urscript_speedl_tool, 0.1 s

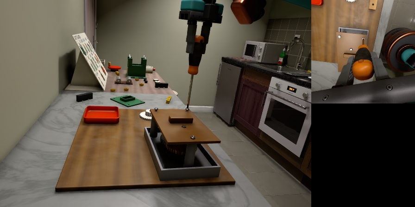R 116 42 625, 0 100 1, 86 0 52, 33. Camera 334, 3 32 95, 100 -9 0

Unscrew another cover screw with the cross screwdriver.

speedl(in_tool([0.000, 0.000, 0.000, 0.00, 0.00, 0.00]), a=5)
rq_move(200)
